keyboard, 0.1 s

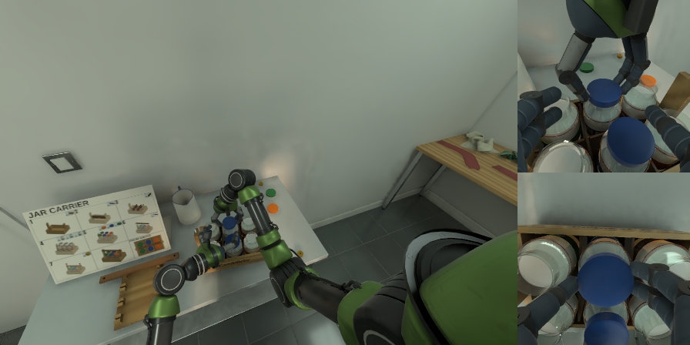R -125 671 461, -1 100 3, 94 0 34, 51, tips 0 -34 145, 12 34 147, -12 34 147. L -138 638 389, 16 37 91, 98 0 -17, 86, tips 0 52 145, 12 -51 146, -12 -51 147. Base. Head -20 41. Camera 808, 0 66 76, 100 0 0

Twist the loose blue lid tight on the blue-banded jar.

R> f2 x15 L> x1
